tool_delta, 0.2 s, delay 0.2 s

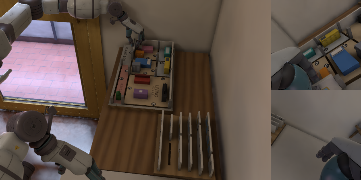R -165 792 428, 0 100 -1, 93 0 -37, 119, tips 21 -14 152, 30 130 154, 6 130 155. L -3 969 1400, -1 100 -1, -99 -1 12, 2, tips 21 -47 153, 29 -69 155, 6 -70 154. Base. Camera 1042, 0 70 72, 100 0 0

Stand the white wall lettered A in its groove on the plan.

R500500500 L501498501506500500498t503478492i500514494m500507497 B500500500
